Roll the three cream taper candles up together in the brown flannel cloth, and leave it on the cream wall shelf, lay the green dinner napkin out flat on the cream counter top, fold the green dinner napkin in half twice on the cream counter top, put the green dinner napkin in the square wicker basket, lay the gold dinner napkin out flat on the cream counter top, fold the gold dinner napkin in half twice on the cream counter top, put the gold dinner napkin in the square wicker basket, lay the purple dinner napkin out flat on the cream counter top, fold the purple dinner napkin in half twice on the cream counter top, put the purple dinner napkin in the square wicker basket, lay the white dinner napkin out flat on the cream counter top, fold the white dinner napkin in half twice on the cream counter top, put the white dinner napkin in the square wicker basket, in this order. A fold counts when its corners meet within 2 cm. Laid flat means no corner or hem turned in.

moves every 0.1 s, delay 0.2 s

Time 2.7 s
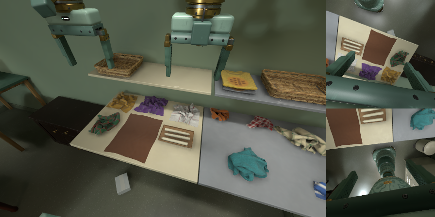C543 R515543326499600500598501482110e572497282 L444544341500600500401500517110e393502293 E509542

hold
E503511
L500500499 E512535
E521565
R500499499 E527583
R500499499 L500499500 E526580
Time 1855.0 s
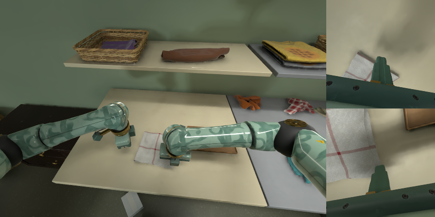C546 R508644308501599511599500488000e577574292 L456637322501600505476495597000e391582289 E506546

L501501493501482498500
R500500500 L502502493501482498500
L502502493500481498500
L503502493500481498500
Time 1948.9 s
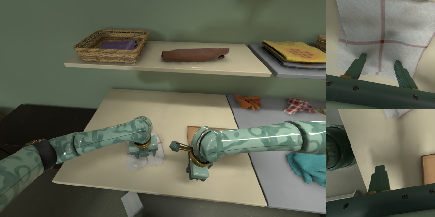C546 R522635294489599501512500599000e597565286 L475650315500600500599500514063e407592292 E506546

L494502500501511500500
L494502500501510500500
L495502499500509500500
L497502499500508500500
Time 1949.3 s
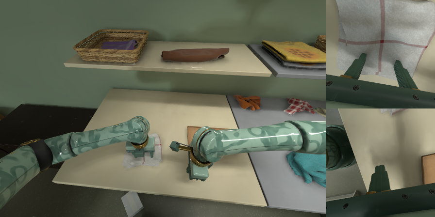C546 R522635294489599501512500599000e597565286 L473650315500600500600500497063e405592291 E506546

L498502499500507500500
hold
L499502500500502500500
hold
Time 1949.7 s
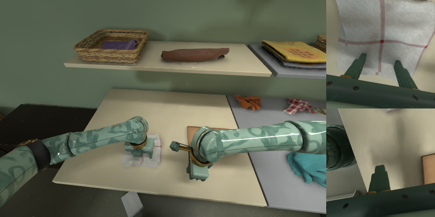C546 R522635294489599501512500599000e597565286 L472650315500600500599500487063e404591291 E506546

hold
L499499499
R499500500 L499497499
R498500500 L499493500
R497501500 L499489500500500500496
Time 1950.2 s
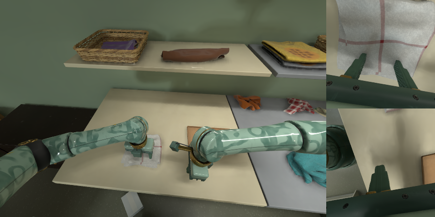C546 R522635294489599501512500599000e597565286 L472650315500600500599500486063e404591291 E506546

R496501500 L499487499500498500497
R496501500 L498488499500496500494e497497501
R495501500 L496488499500493500500
R495501500 L494489497499490500494
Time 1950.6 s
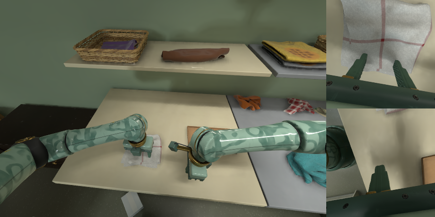C546 R520635294490599501512500599000e596565286 L471646315500600500599500487060e403589292 E506546

R494501500 L492492497499489500500
R494502500 L492496498500488500496
R493502501 L493498497500486500500
R491502501e492506503 L493499496499485500496
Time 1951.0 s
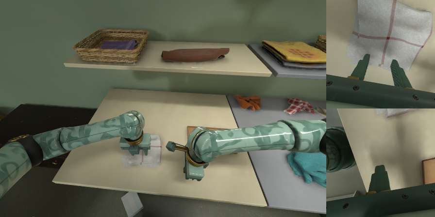C546 R518636295490599501512500599000e594566287 L469641314500600500600500500048e400587292 E506546

R489502502 L493500496499484499500
R488502502 L493500496499483499495
R487502503 L492500495500482500500
R485502503 L492500494500482500496
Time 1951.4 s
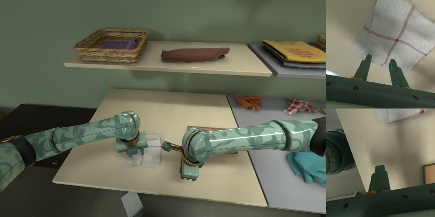C546 R514637295489599501512500599000e590567289 L466641313501600499597499523040e397586290 E506546

R484503504 L492501494499482499500
R483503504 L492501495499481499496
R483502504 L492501495499481500500
R483502505 L492500494499481499495
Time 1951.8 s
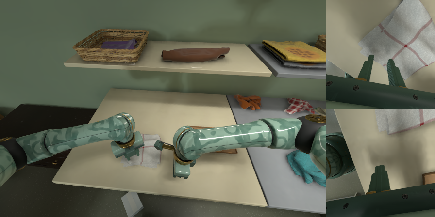C546 R508638297490599501512500599000e584569291 L462641310502600499588499548031e393585288 E506546

R482503505 L492500494499481499500
R482503504 L492501494499481500496
R483503504 L493501494499482500500
R484502504 L494501495500483499496e493501491
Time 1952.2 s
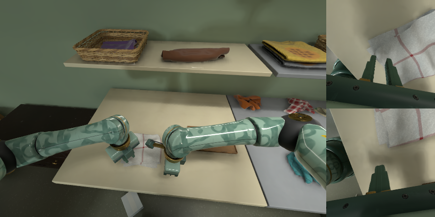C546 R501639299490599501512500599000e576570294 L459641308503600499570499572022e389584286 E506546

R484502504 L494500495500483499500
R485502504 L494500495499483500496
R486502504 L495500496499484500500
R488501503 L496501496499485499500
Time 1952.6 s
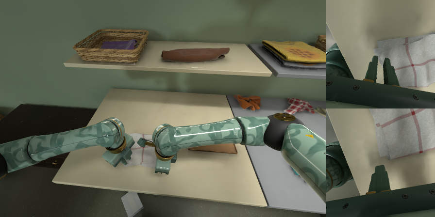C546 R493641301490599501512500599000e569571295 L456642306504600499548499588014e386584282 E506546

R490501502 L496500497500486499500
R491501502 L496500497500487500490
R494501502 L498500498499488500500
R496500501 L499500498499490500500
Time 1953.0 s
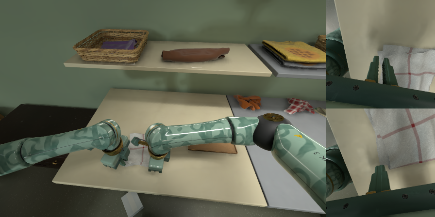C546 R488641303490599501512500599000e564572296 L454642305505600499527499596010e384583280 E506546

L499500499500494500500
L500500499500497500500
R500500500
hold
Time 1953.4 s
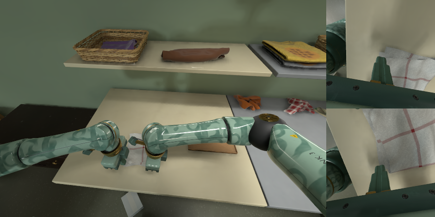C546 R486642304490599501512500599000e562572296 L453642304505600500513500599000e383583280 E506546

hold
hold
R501501499 L499501499
R501504499 L498503499
R501507498 L498506498
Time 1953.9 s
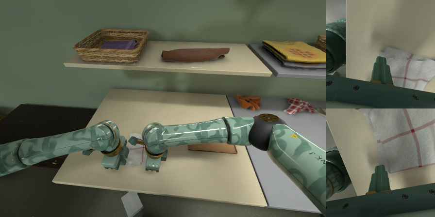C546 R486642304490599501512500599000e562572296 L453642304505600499511500599000e383583280 E506546

R502508498 L498508498
R502508499 L498509497
R502508499 L499509498
R501508499 L500509499
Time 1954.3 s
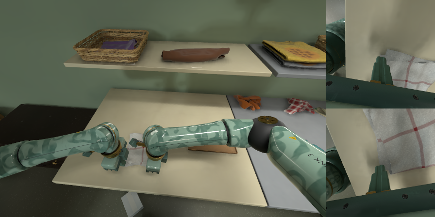C546 R487645303490599501512500599000e562574295 L452645303505600499512500599000e382584279 E506546

R500508499 L500509499
R500506500 L500507499
R500504500 L500505500
hold
